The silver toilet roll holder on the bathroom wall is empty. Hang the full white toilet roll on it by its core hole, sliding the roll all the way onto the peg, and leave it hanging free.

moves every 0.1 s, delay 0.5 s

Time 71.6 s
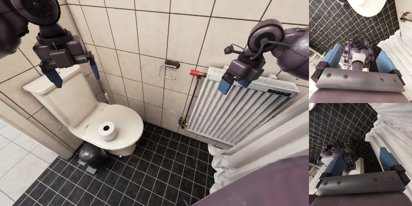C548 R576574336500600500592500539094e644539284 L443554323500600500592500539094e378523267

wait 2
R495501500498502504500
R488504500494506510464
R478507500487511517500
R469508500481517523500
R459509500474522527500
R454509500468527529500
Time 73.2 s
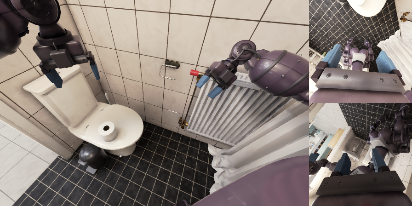C548 R547580336433563461574556463058e633565289 L443554323500600500592500539094e378523267

R446510513448522508500
R445511513447520508500
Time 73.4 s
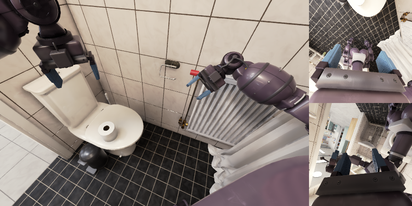C548 R536581338418540460556548433058e628575289 L443554323500600500592500539094e378523267

R445514513447518508500
R444516514446516507500
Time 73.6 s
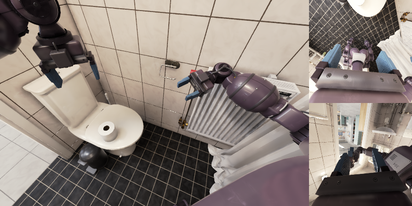C548 R526582340408519466538524411058e622583288 L443554323500600500592500539094e378523267

R443520515446514507500
R443523515446513507500
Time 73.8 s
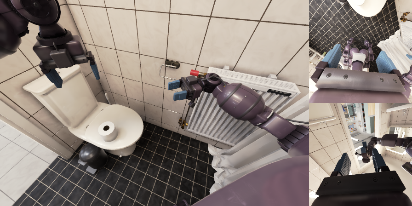C548 R515583342402501478522492403058e616590287 L443554323500600500592500539094e378523267

R443527514445511506500
R444531514444510506500
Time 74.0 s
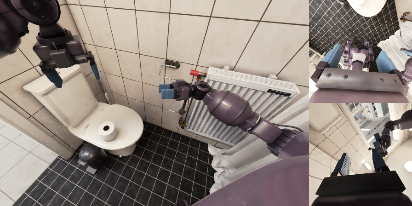C548 R503585345401490493510456411058e610595287 L443554323500600500592500539094e378523267

R444535514444510505500
R444539513444509503500
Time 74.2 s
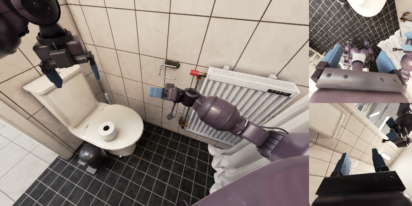C548 R491588348401485509505426433058e604599288 L443554323500600500592500539094e378523267

R445541514445510501500
R446545513445512499500
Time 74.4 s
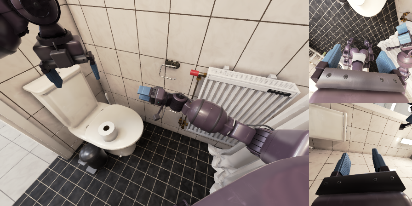C548 R479593351404486523505406466058e597600293 L443554323500600500592500539094e378523267

R449547513446516496500
R451549513448520493500
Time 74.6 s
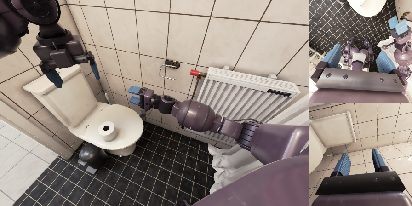C548 R467599354406493533509401506058e588599300 L443554323500600500592500539094e378523267

R459547510455523490500
R468541507463524489500
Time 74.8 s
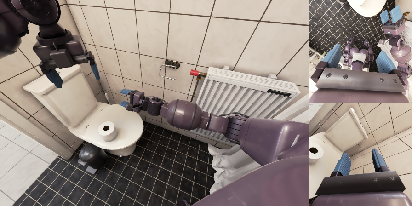C548 R455607356408506539513411544058e578597307 L443554323500600500592500539094e378523267

R478533504473522490500
R486524503482518492500
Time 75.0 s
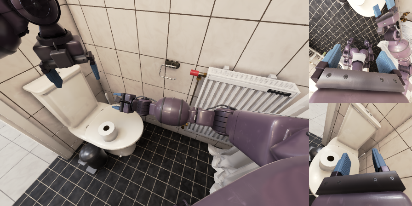C548 R443616359411522540518435574058e566593313 L443554323500600500592500539094e378523267

R493515501490511494500
hold
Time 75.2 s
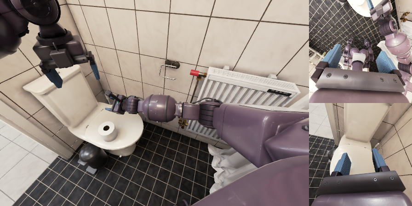C548 R433626362418541540527466590058e552588318 L443554323500600500592500539094e378523267

R500500500500501499500
hold
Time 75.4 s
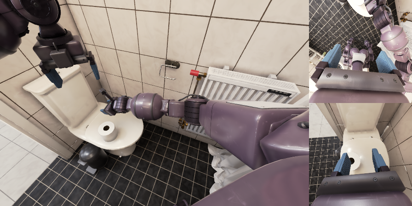C548 R426635364429558539540489591058e538586318 L443554323500600500592500539094e378523267

hold
hold
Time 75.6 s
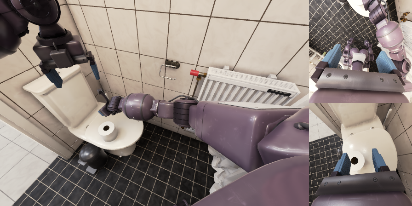C548 R422641364438568539552499586058e529585315 L443554323500600500592500539094e378523267

R500506499499500500500e500509496 L500505501e500509502
R501517497e501525494 L500514501499500500500e498525507
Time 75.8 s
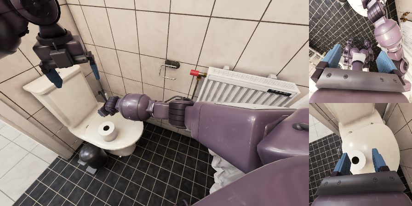C548 R421642364441571539555501583058e526585314 L443554323500600500592500539094e378523267

R502530495498500499500e504542495 L499525502498500499500e496542513
R501534497e505549497 L499531503498500499500e494550516
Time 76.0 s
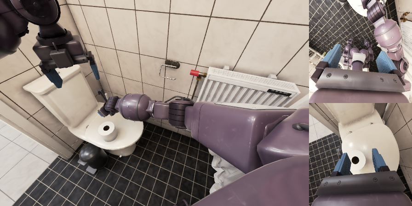C548 R421642364441571539555500583058e526585314 L443554323500600500592500539094e378523267

R500531499499500500500e504548497 L499529502e494549516
R499523500e503543498 L500523499e495542515
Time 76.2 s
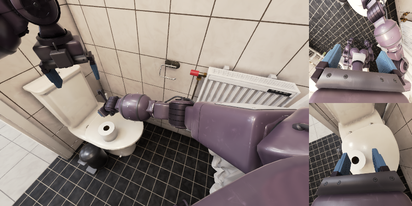C548 R421642364441571539555500583058e526585314 L443554323500600500592500539094e378523267

R499519500e503539500 L500519499500500500500e495537514
R499519500501500500500e503539500 L500520500e496536515
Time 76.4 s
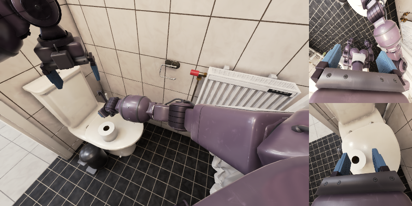C547 R422644363441571538555501583058e526588312 L443555322500600500592500539094e378526268

R499517501e502539499 L500518500500500500500e497535515
R499515502e501538498 L500516499501500501500e498534515
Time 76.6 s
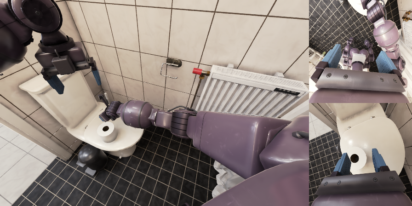C548 R425647357442573537555502583058e529592306 L445557318502600498592499539094e379531266

R498511503502500501500e500536497 L501513498e499531515
R498506503e499534497 L501509499501500501500e500528516
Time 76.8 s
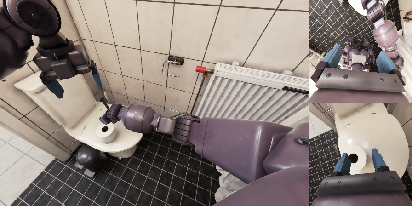C548 R426646353442572537555502583058e531596302 L447557314501600498592500539094e379535265

R498497504502500501500e497521496 L501500499502500501500e501515511
Re497507497
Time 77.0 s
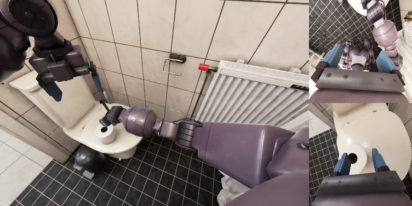C548 R428645349442572537555502583058e534599298 L448556310502600497592499539094e380537264

R499495501
hold
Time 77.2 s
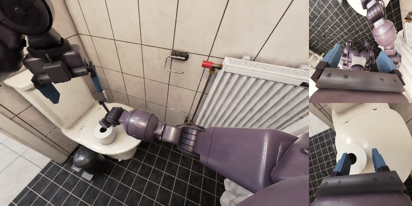C548 R429643346442572537555502583058e535601294 L450553306501600498592500539094e381538264

hold
R495505498500493500500
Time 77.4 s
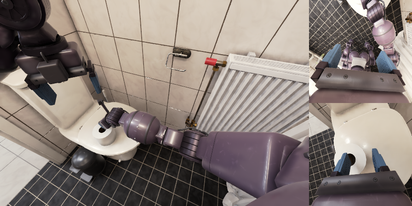C548 R430639343441572538555501583058e537603290 L451550303501600499592500539094e382539264

R491506497500486500500 L500499499
R490513498499483499500
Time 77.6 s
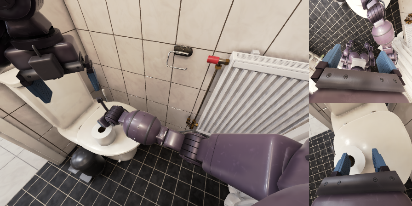C548 R430635344441570539555500583058e536603289 L452547302500600501592500539094e383538265

R490516498499483499500
R492515498500488500500
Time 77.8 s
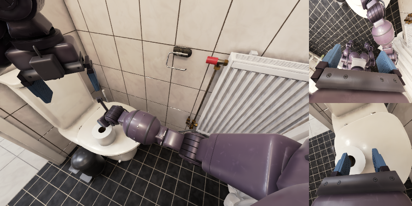C548 R430636344441571539555500583058e536603289 L452548302500600500592500539094e383539265

R496515499500493500500
R499515499
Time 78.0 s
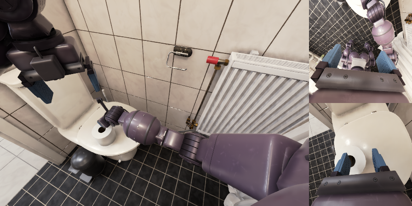C548 R429636344440570537553500585058e536603290 L452548302500600500592500539094e383539265

R500512500
R500509499
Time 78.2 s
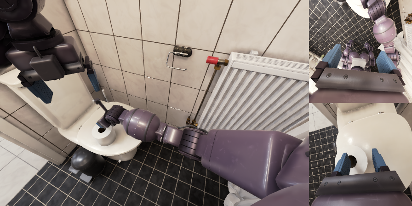C548 R427639343436571529542500591058e536600293 L451548302500600500592500539094e383539265

R500506500
hold
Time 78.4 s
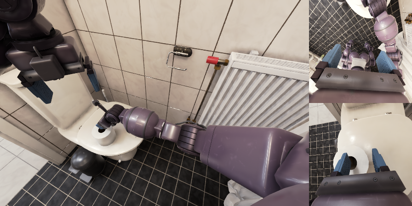C548 R425642343434571523533500595058e534598296 L451548302500600500592500539094e383539265

R501502499500500500500
hold
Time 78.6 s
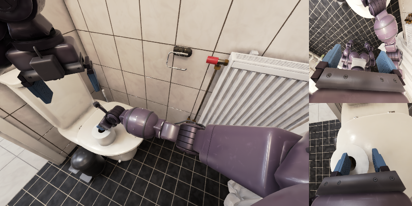C548 R425645343433571521530500595058e533598296 L451548302500600500592500539094e383539265

R500502500500500500460
R500502500500500500460
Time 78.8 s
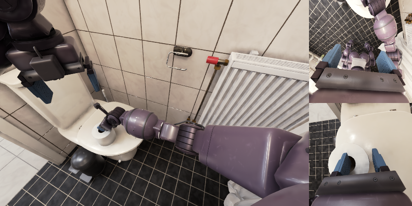C548 R425647343433571521530500595058e533598296 L451548302500600500592500539094e383539265

R500501500500500500460
R500501500500500500460
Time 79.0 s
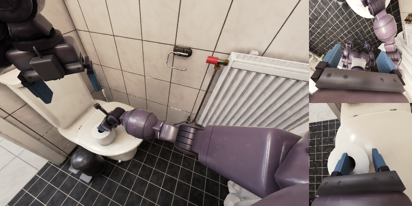C548 R425647343433571521530500595058e532598296 L451548302500600500592500539094e383539265

R500502501501500499460
R500504500501500499460
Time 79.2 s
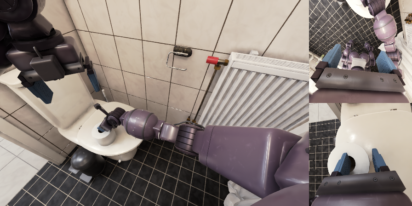C548 R425648342433571521530500595058e533598295 L451548302500600500592500539094e383539265

R500505498500500499461
hold
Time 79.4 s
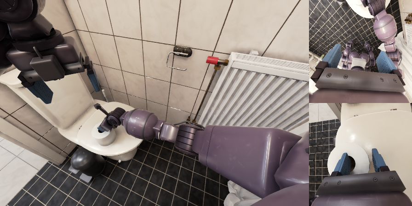C548 R425648342433571521530500595051e532598296 L451548302500600500592500539094e383539265

hold
R500501501500500500500 L499501500
